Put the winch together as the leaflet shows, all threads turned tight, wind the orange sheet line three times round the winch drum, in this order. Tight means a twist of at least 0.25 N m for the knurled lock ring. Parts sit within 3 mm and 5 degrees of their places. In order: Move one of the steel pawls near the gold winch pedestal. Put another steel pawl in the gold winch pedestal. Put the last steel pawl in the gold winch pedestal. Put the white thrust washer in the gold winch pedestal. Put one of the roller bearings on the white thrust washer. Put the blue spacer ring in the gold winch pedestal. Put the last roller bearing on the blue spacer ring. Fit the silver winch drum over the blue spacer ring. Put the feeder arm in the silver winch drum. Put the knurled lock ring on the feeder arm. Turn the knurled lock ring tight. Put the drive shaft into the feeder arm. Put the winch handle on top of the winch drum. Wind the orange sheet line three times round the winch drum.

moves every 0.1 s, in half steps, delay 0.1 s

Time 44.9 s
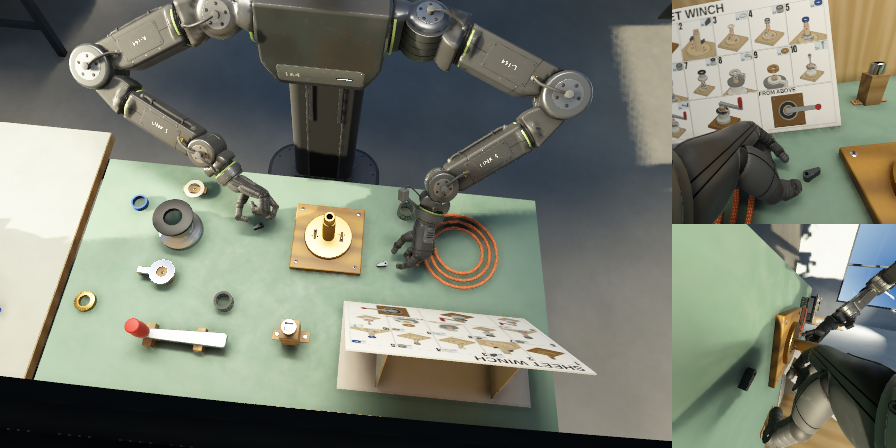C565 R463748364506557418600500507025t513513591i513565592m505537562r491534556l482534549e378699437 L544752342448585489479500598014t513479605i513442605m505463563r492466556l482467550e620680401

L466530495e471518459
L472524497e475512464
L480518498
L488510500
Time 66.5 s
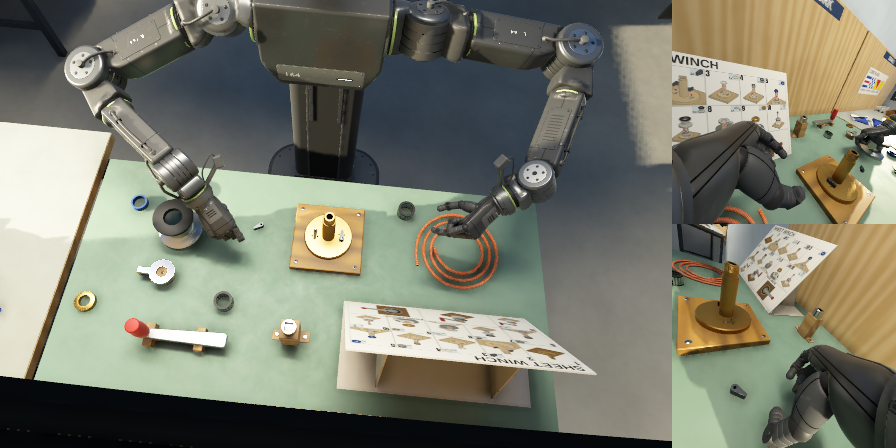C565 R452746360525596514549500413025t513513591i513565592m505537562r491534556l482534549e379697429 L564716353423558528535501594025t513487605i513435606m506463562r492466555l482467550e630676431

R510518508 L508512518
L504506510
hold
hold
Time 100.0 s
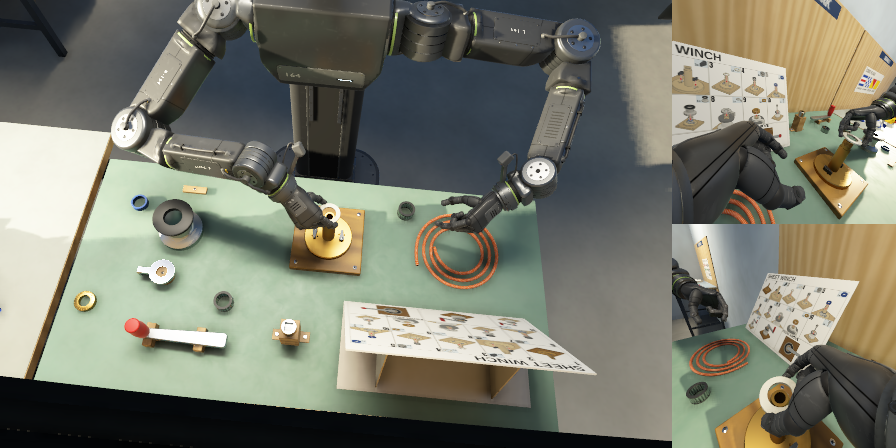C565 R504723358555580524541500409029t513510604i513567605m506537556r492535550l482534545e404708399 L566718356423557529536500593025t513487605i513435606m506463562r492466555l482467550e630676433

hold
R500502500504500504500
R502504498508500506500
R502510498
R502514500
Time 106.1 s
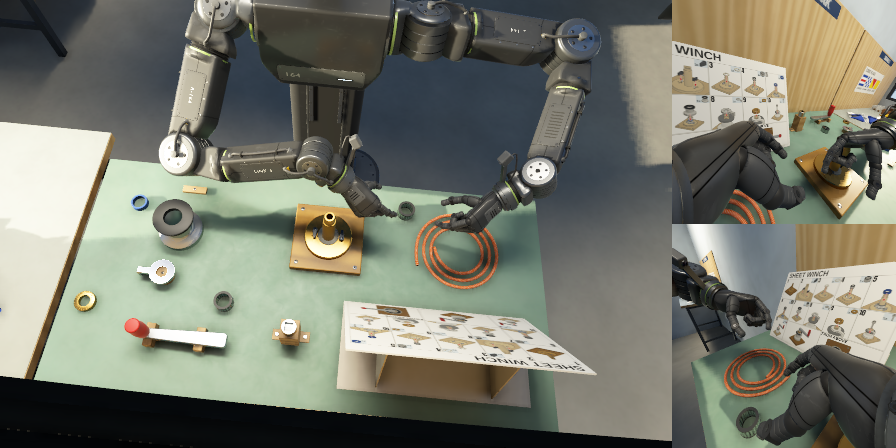C565 R539733369564571529540501409043t513502605i513577605m506537562r492534555l482533550e429720393 L566718356423557529536500593025t513487605i513435606m506463562r492466555l482467550e630676433

R532580517
R522552514
R514530510
R506516506
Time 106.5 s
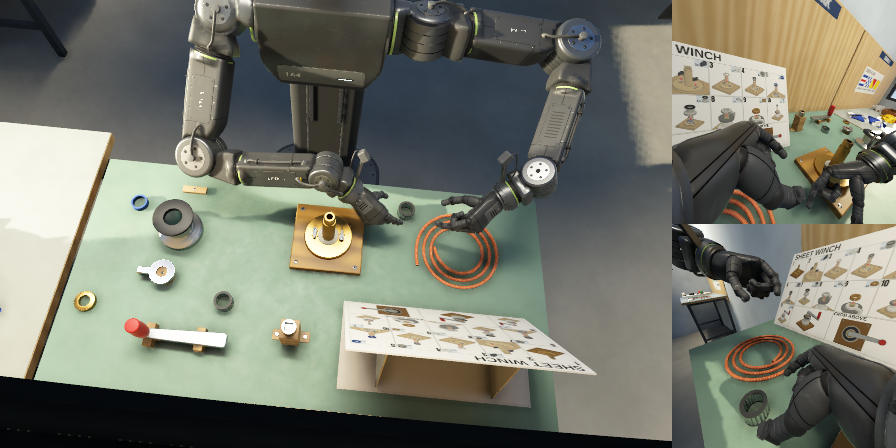C565 R544745372565570529541501409043t513502605i513577605m506537562r492534555l482533550e433726398 L566718356423557529536500593025t513487605i513435606m506463562r492466555l482467550e630676433

R502506504
hold
hold
R510512508498500500500t500502500i500498500
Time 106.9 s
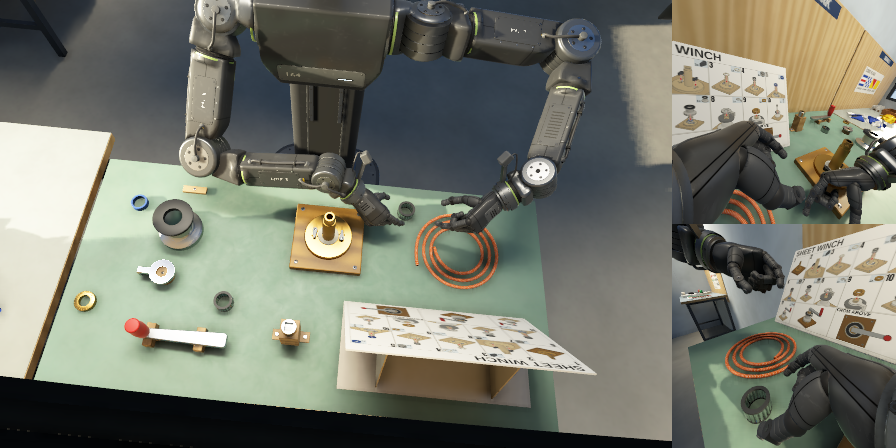C565 R545747372565571529540501409043t513502605i513577605m506537562r492534555l482533550e434727398 L566718356423557529536500593025t513487605i513435606m506463562r492466555l482467550e630676433

R524524514
R536536519t500507500i500493500m500500499r500500499l500500499
R540540521t500503500i500497500m499500500r500500501l501500500
R536534519t500504500i500496500r500499500
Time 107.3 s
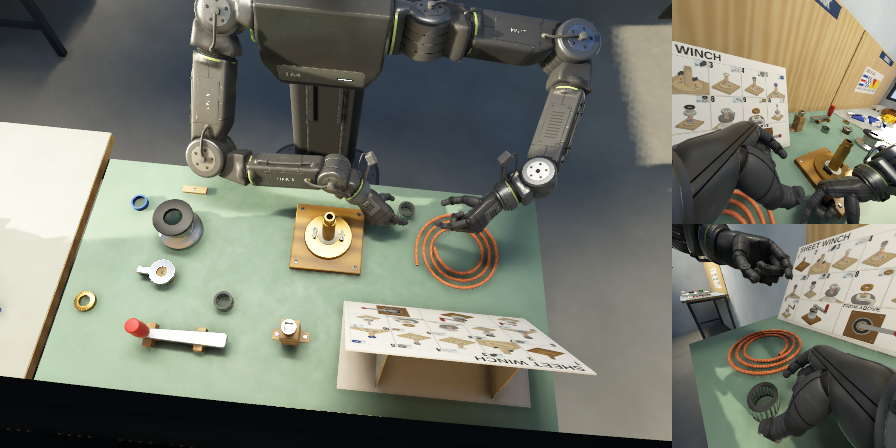C565 R550752374564571529541500409035t513506605i513572605m505537562r492534555l482533550e438730400 L566718356423557529536500593025t513487605i513435606m506463562r492466555l482467550e630676433

R526526516t500499500i500501500m500500501r500500501
R516516510
hold
hold
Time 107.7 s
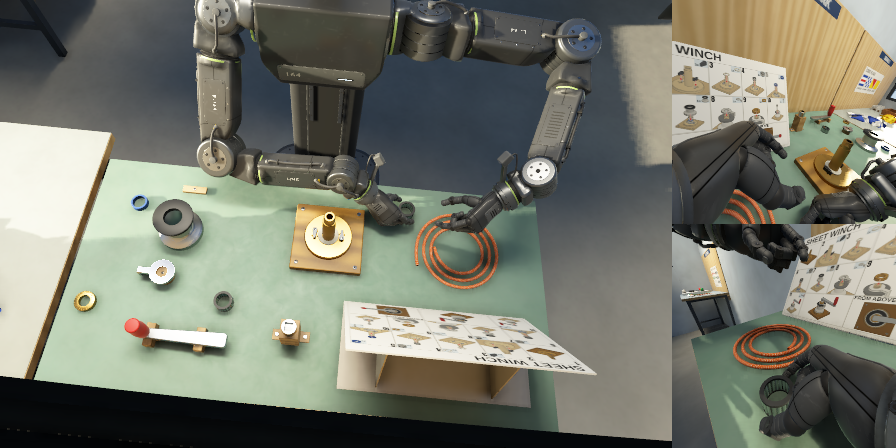C565 R554756376564571529541500409036t513506605i513573605m505537563r492534556l483533550e442732402 L566718356423557529536500593025t513487605i513435606m506463562r492466555l482467550e630676433

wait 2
Rt500505500i500495500
Rt500511500i500490500
Rt500511500i500489500
Rt500511500i500488500
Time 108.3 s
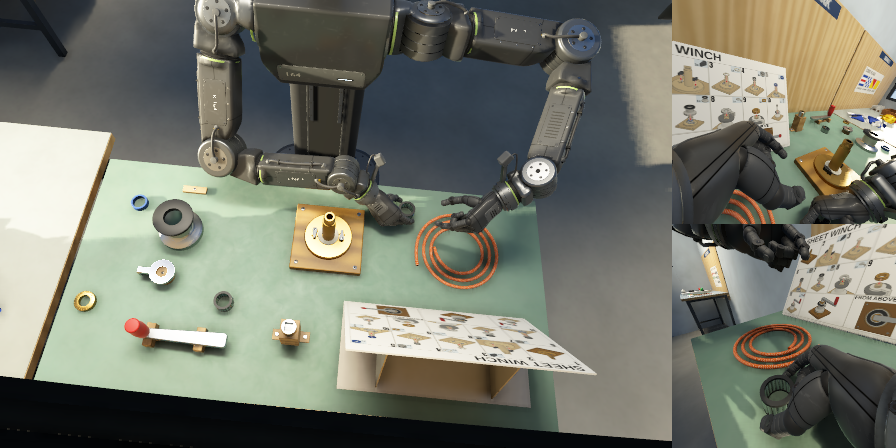C565 R554756376564571528540500409027t513512605i513566606m505537563r492534556l483533550e442732402 L566718356423557529536500593025t513487605i513435606m506463562r492466555l482467550e630676433

Rt500499500i500499500
Rt500502499i501495499m500500499r500500499l500500499
Rt500504499i501494499m500500497r500500497l500500498
Rt500507499i500492499
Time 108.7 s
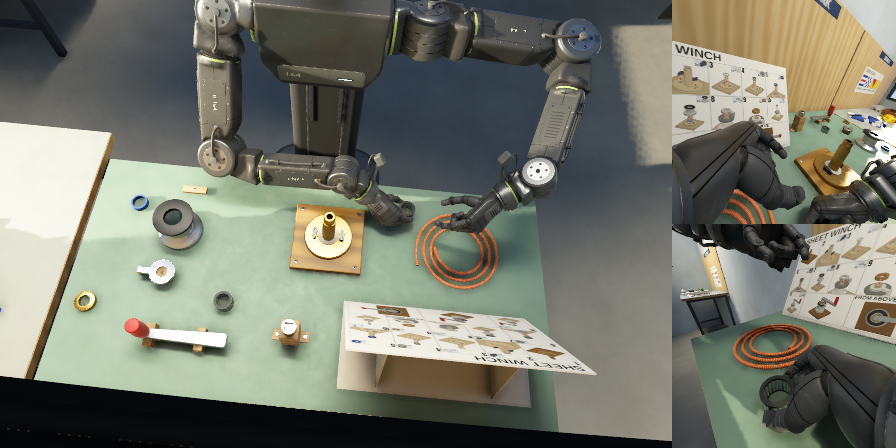C565 R554756376564571528540500409024t513513604i513563605m505537562r492534555l483533549e442732402 L566718356423557529536500593025t513487605i513435606m506463562r492466555l482467550e630676433

Ri500493499m500500497l500500498
Rm500500497r500500498l500500498
Rr500500498l500500498
Rm500500497r500500498l500500498
R498494502e500494492
R498484502
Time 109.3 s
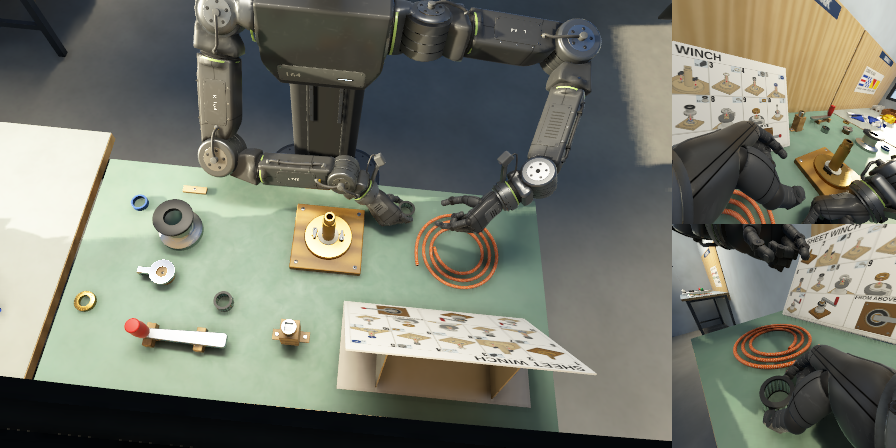C565 R554756376564571529540500409024t512513604i512563605m505537556r492534551l482533546e442732402 L566718356423557529536500593025t513487605i513435606m506463562r492466555l482467550e630676433

R494464500r499501499l500501499
R488442498
R476420494
R464402489
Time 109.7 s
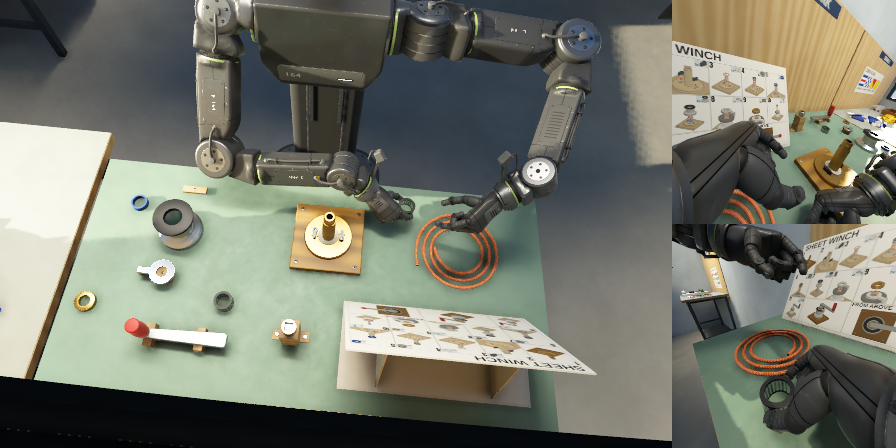C565 R552748376565571528540500408024t512513604i512563605m505537556r491535550l482534545e441729399 L566718356423557529536500593025t513487605i513435606m506463562r492466555l482467550e630676433

R450392483e459452459
R440388479e451444457
R428394475e441440463
R415404472e429440473
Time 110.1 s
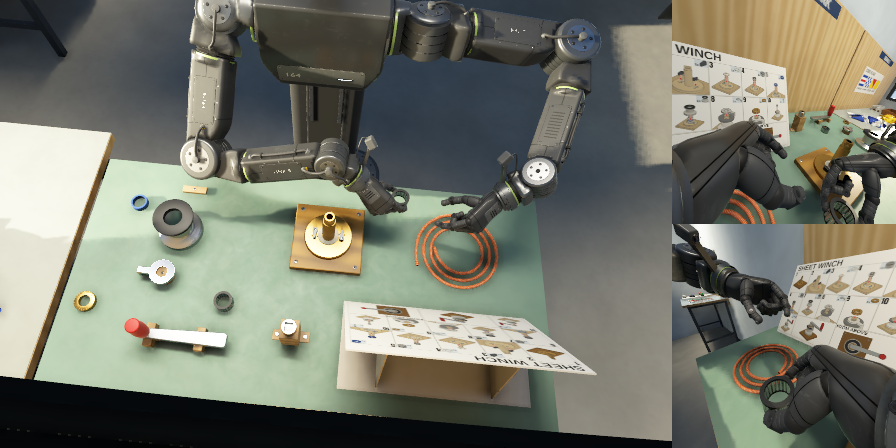C565 R543731372565571528540500408024t512513604i512563605m505537556r491535550l482534545e433721393 L566718356423557529536500593025t513487605i513435606m506463562r492466555l482467550e630676433

R403420468e416442486
R393438464e406446500
R385452460e400448514
R379464458e398450526
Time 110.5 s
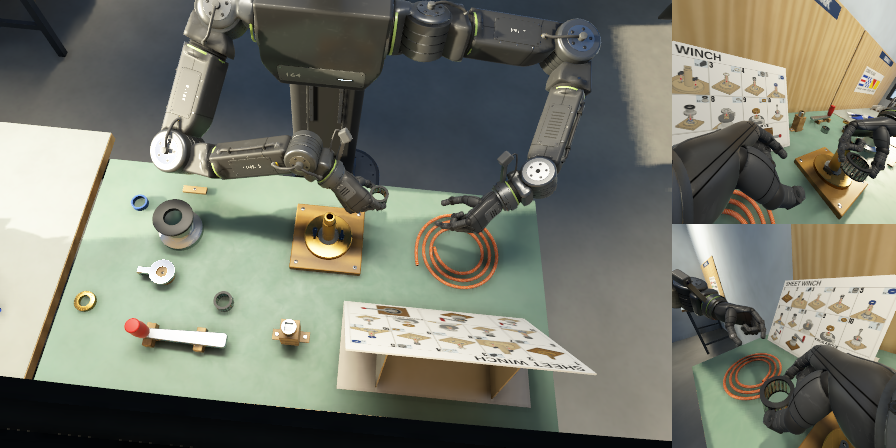C565 R527719366565571528540500408024t512513604i512563605m505537556r491535550l482534545e419712392 L566718356423557529536500593025t513487605i513435606m506463562r492466555l482467550e630676433

R379472456
R383482458
R405496466
R438512477
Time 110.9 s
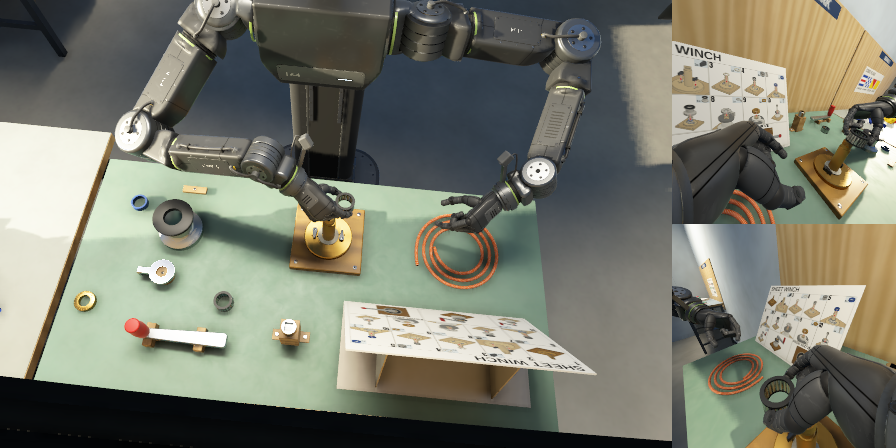C565 R508716359565571528540500409024t512513604i512563605m505537556r491535550l482534545e404706398 L566718356423557529536500593025t513487605i513435606m506463562r492466555l482467550e630676433

R466520489
R486520496
hold
R496506502
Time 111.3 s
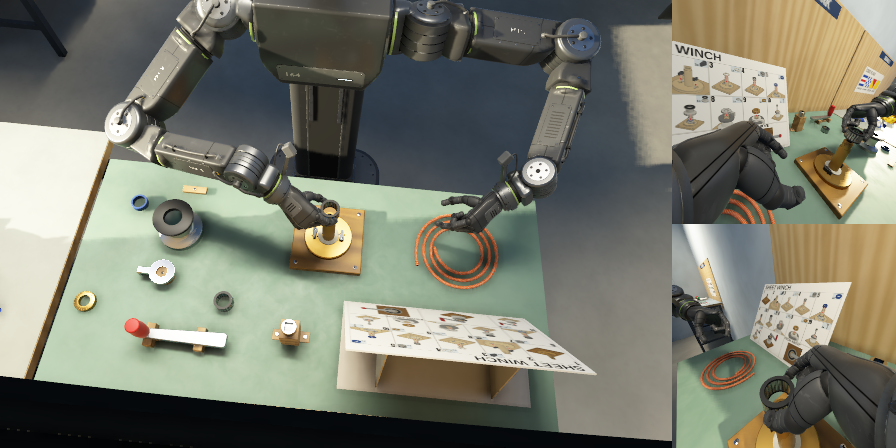C565 R504719358565571529541500409024t512513604i512563605m505537556r491535550l482534545e401706401 L566718356423557529536500593025t513487605i513435606m506463562r492466555l482467550e630676433

hold
hold
hold
R500504500
R500508498502500500500
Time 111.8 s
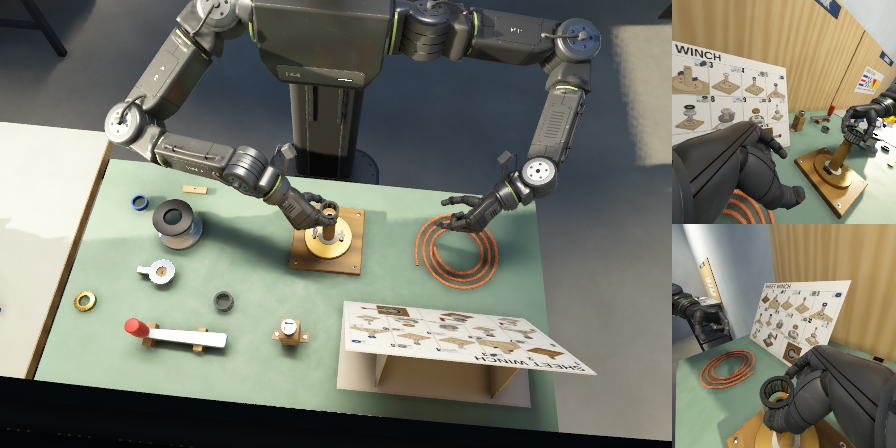C565 R504720358565571528540500409024t512513604i512563605m505537556r491535550l482534545e401706401 L566718356423557529536500593025t513487605i513435606m506463562r492466555l482467550e630676433

R500514498
R500516500
R500522502
R498528502
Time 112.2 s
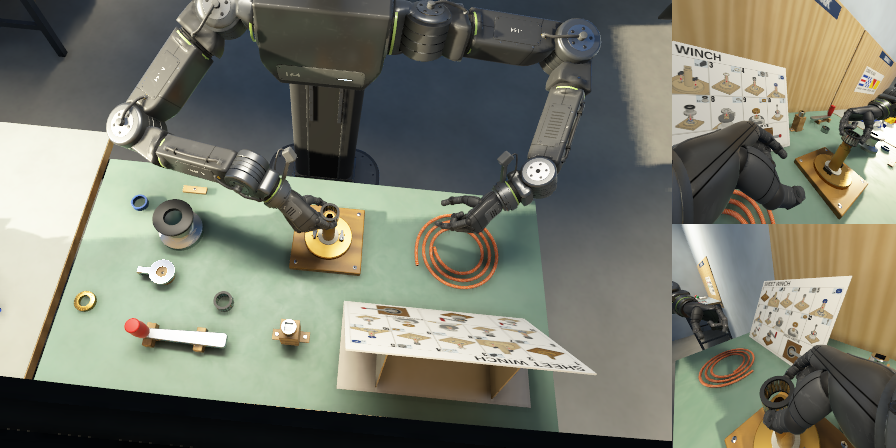C565 R505722357565571529540501409024t512513604i512563605m505537556r491535550l482534545e402707401 L566718356423557529536500593025t513487605i513435606m506463562r492466555l482467550e630676433

R498540502
R498550502
R498556502
R498558502
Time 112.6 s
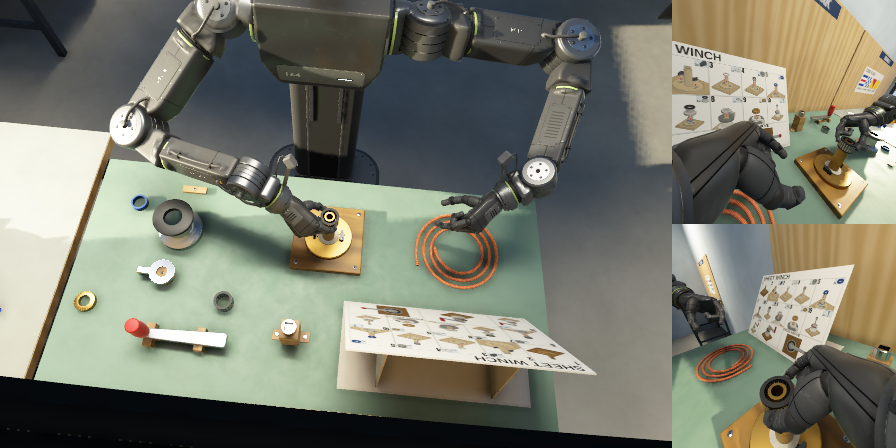C565 R504730357564571529541501409024t512513604i512563605m505537556r491535550l482534545e402710403 L566718356423557529536500593025t513487605i513435606m506463562r492466555l482467550e630676433

R498558502
R498560502
R498558502
R498556502
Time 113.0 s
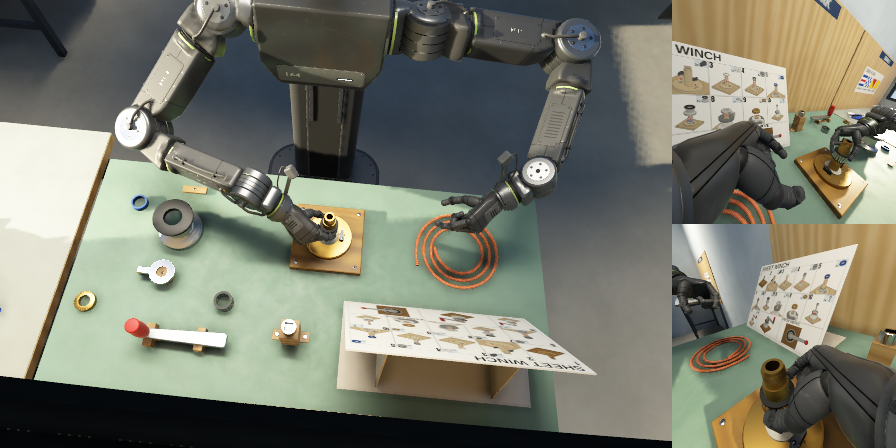C565 R504740357565571529541501409024t512513604i512563605m505537556r491535550l482534545e403714406 L566718356423557529536500593025t513487605i513435606m506463562r492466555l482467550e630676433

R498546502e504512506
R498534502e502508504
R498520502e502502500
hold
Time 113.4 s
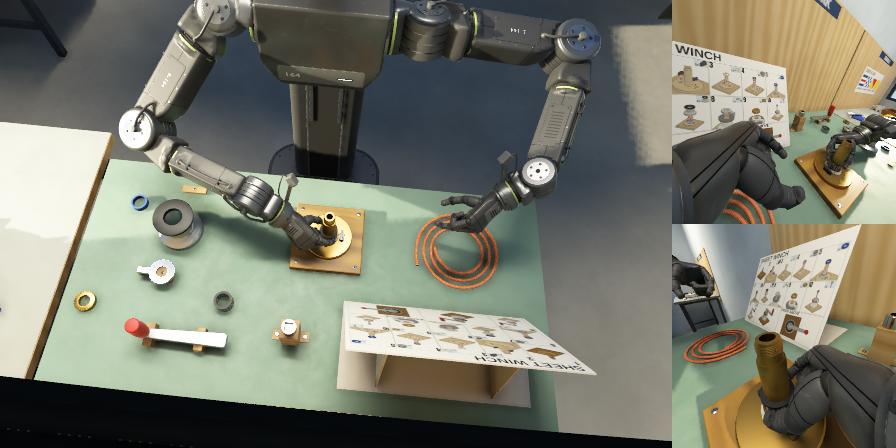C565 R504747357565571529541501409024t512513604i512563605m505537556r491535550l482534545e403716407 L566718356423557529536500593025t513487605i513435606m506463562r492466555l482467550e630676433

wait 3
Rt501503500i501497500
Rt499500500i500499500
Rt500499500i500501500
Rt500498500i500502500
Rt500498500i500502500
Rt500497500i500503500
Rt500493500i500509500m500500503r500500502l500500501
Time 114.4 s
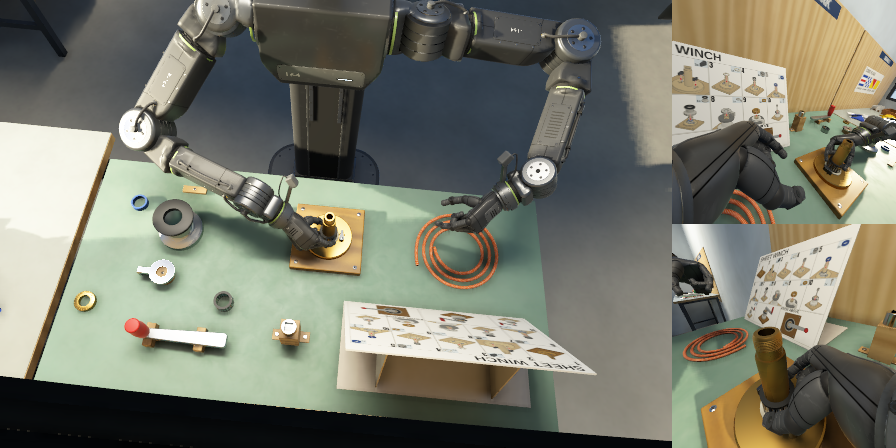C565 R504747357564571529540501409027t512511605i512565606m505537556r491535550l482534545e403716407 L566718356423557529536500593025t513487605i513435606m506463562r492466555l482467550e630676433

Rt500495500i500508500m500500504r500499503l500499503
Rm500500505r500498503
Rt501499500r500499503l501499503
Rm500500503
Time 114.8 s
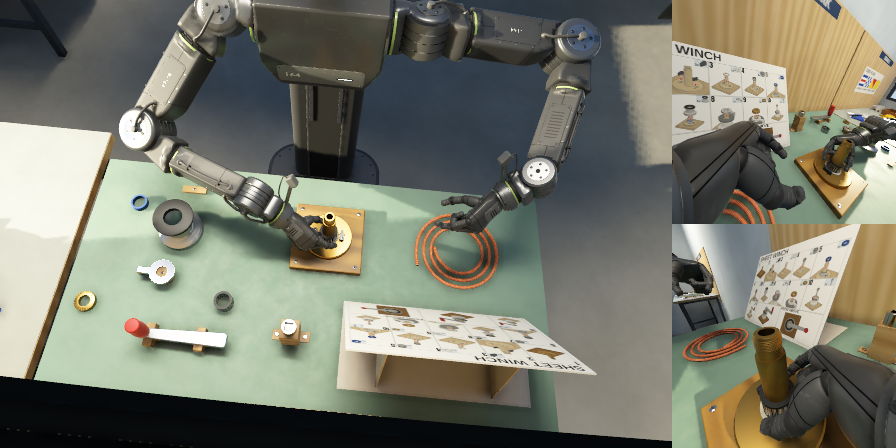C565 R504747357564571529540501409037t512506605i512573606m505537560r491533553l482533548e403716407 L566718356423557529536500593025t513487605i513435606m506463562r492466555l482467550e630676433

hold
R494494500r500501501l500500501
R486486496
R472472491
R458458483r500500501
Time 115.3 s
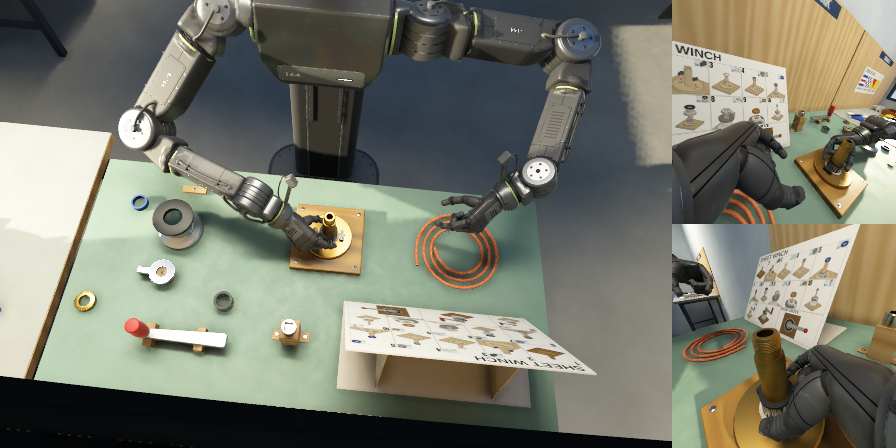C565 R503746356564571529540501409037t513505605i512573606m505537562r491534555l482533550e402715407 L566718356423557529536500593025t513487605i513435606m506463562r492466555l482467550e630676433

R436450481500506500500
R412448482500516500500
R390450482500528500500
R376454486500536500500
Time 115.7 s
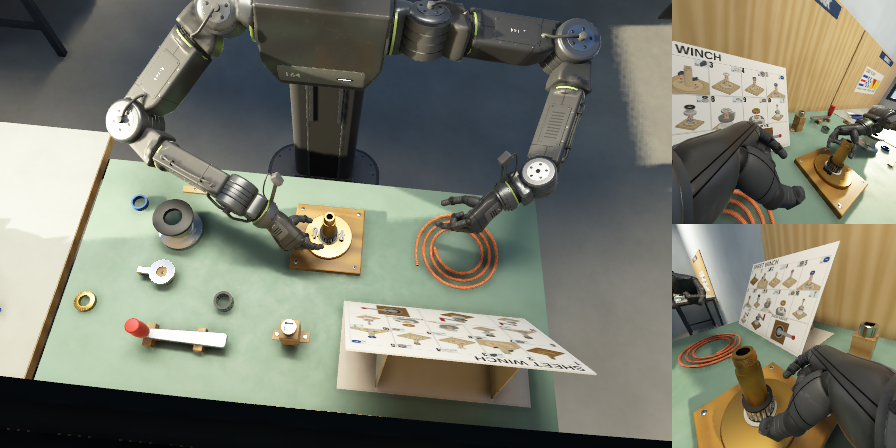C565 R492738353566571526536501407037t513505605i512573606m505537562r492534556l482533550e394708411 L566718356423557529536500593025t513487605i513435606m506463562r492466555l482467550e630676433

R368458490500540500500
R364460495500544498500
R362466503500546500500
R362470511500548500500
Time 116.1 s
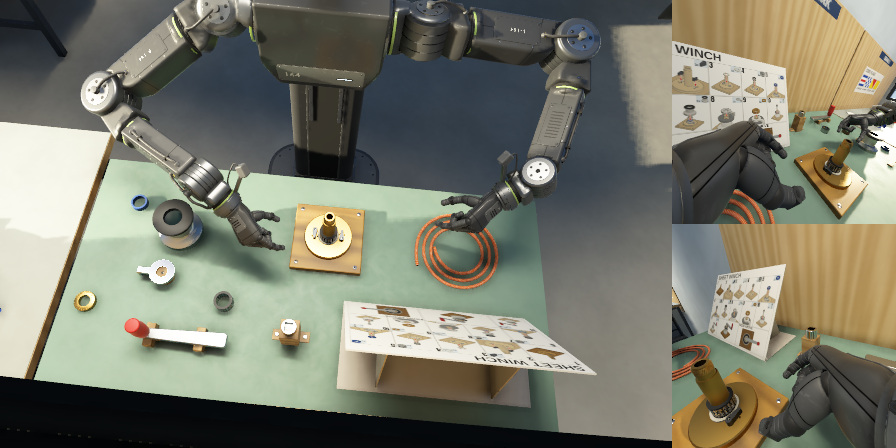C565 R471731351570571510513501401037t513505605i512573606m505537562r492534556l482533550e382700425 L566718356423557529536500593025t513487605i513435606m506463562r492466555l482467550e630676433

R364478521500548500500
R369484530498548500500
R371490538498550500500
R373494544500550500500
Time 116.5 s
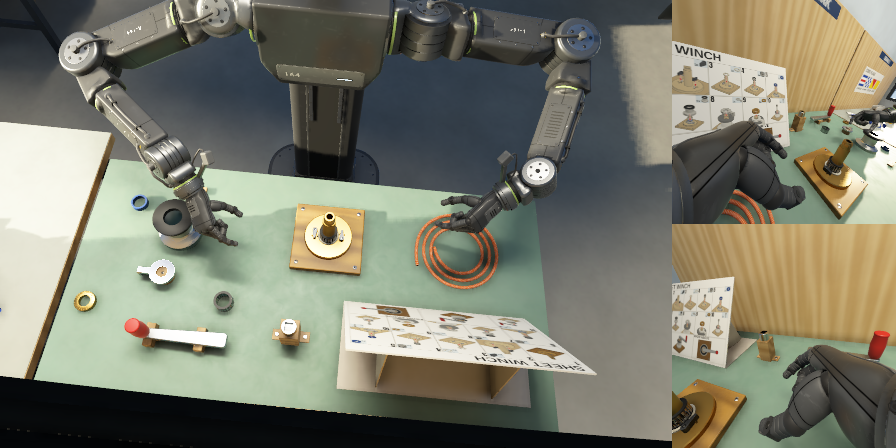C565 R449728353570571490485500401037t513505605i512573606m505537562r492534556l482533550e374688442 L566718356423557529536500593025t513487605i513435606m506463562r492466555l482467550e630676433

R377496548500548500500
R379498552500548500500
R381502556500548500500e503396574
R381506560500548500500
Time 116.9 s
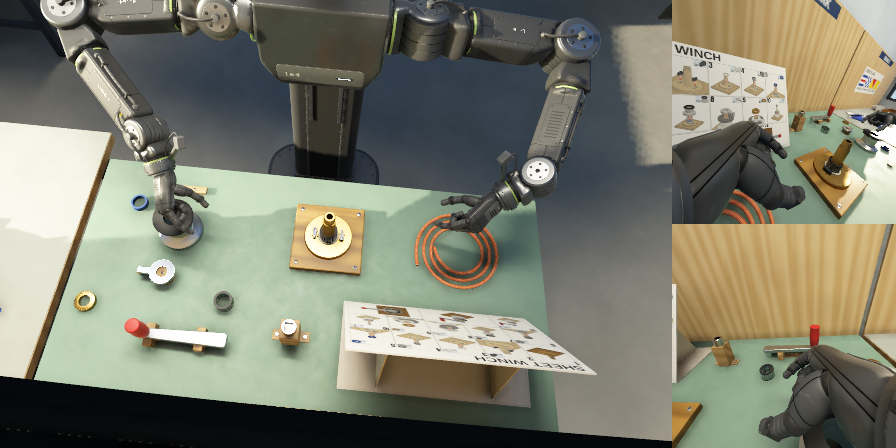C565 R428727360564571470458500409037t513505605i512573606m505537562r492534556l482533550e372669455 L565718356423557529536500593025t513487605i513435606m506463562r492466555l482467550e630676433

R383512566500548500500
R385520572500550500500
R389528580500550500500
R396534588500548500500e526496586
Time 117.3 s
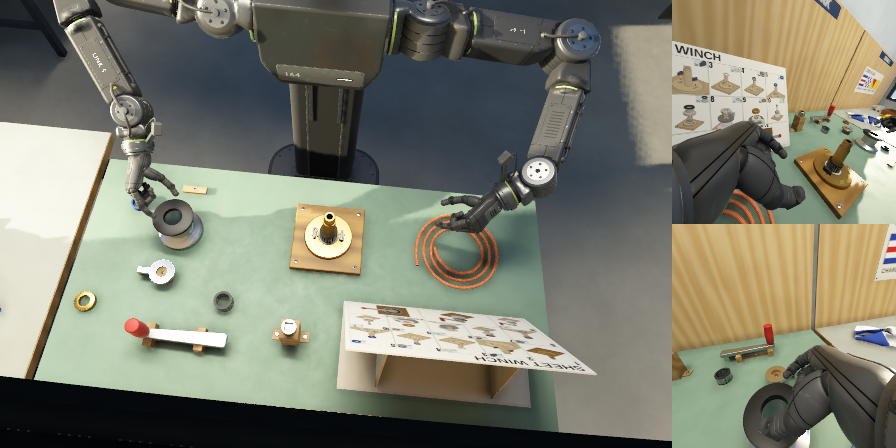C565 R408729370554571454435500424037t513505605i512573606m505537562r492534556l482533550e375660468 L565718356423557529536500593025t513487605i513435606m506463562r492466555l482467550e630676433

R402542594500548500500e530518595
R408550600500546500500e536538603
R418558596500544500500e538552597
R428566583500540500500e538568587
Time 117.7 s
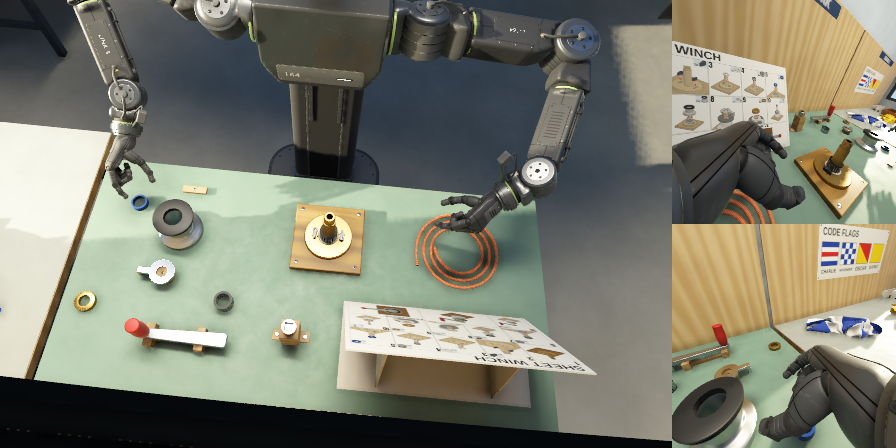C565 R392736385540571441417500444037t513505605i512573606m505537562r492534556l482533550e381664485 L565718356423557529536500593025t513487605i513435606m506463562r492466555l482467550e630676433

R449568557500532500500e527570557 Le500496500
R472560527500520500500e510558518
R492544502502510500500e496538492
R502528492
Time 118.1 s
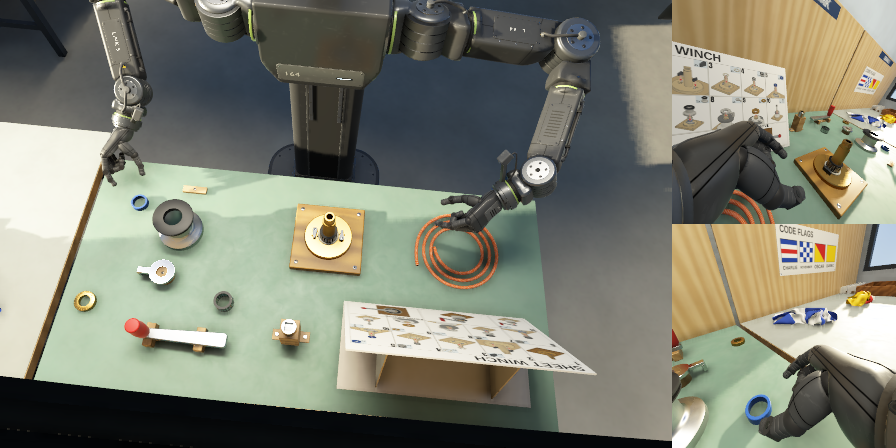C565 R383746393529570435409500459037t513505605i512573606m505537562r492534556l482533550e384674491 L565718356423557529536501593025t513487605i513435606m506463562r492466555l482467550e630676433

hold
R502506498
hold
hold
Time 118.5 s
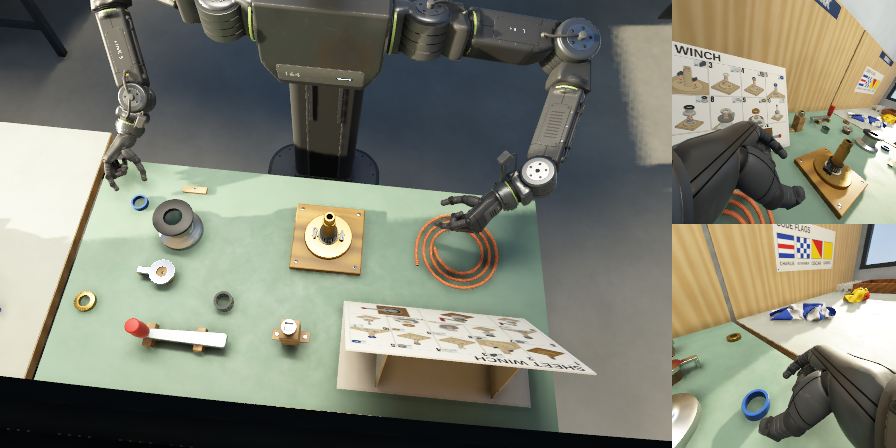C565 R383749392529571435409500459037t513505605i512573606m505537562r492534556l482533550e383675489 L565718356423557529536500593025t513487605i513435606m506463562r492466555l482467550e630676433

hold
hold
hold
R502500500
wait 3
R506510488t500501500i501499500
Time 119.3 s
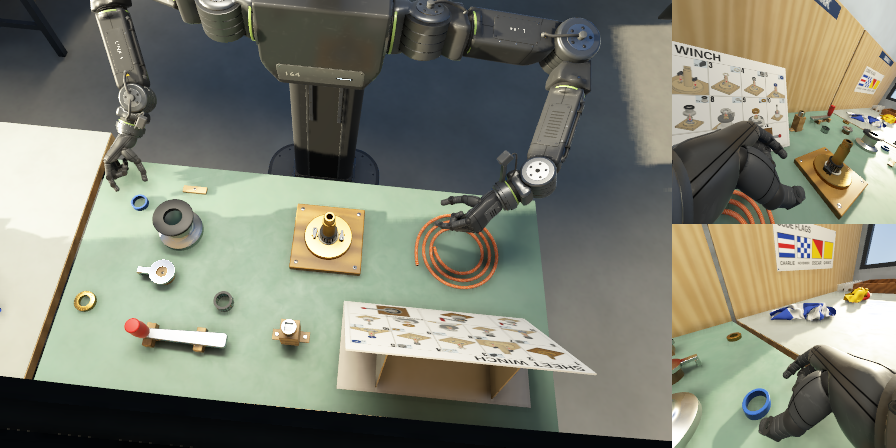C565 R384749392529571435409500459037t513505605i512573606m505537562r492534556l482533550e383675489 L565718356423557529536500593025t513487605i513435606m506463562r492466555l482467550e630676433

R512522476t500504500i501497500r500500499
R517534464t500501500i500499500r500500499
R517540460t500503500i500497500
R515536464t500499500i500501500r500500501
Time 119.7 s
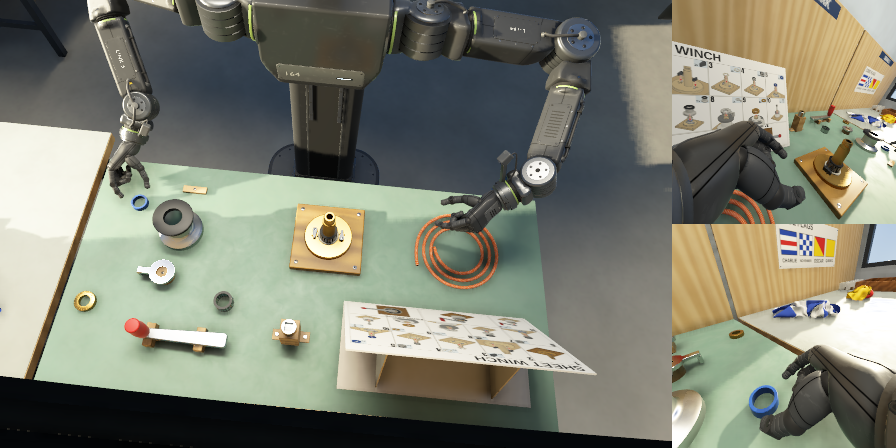C565 R386754387529571435409500459034t513507605i513571606m505537562r492534555l482533550e379679482 L565718356423557529536500593025t513487605i513435606m506463562r492466555l482467550e630676433

R511526472r500500501
R508514484
hold
R502502500
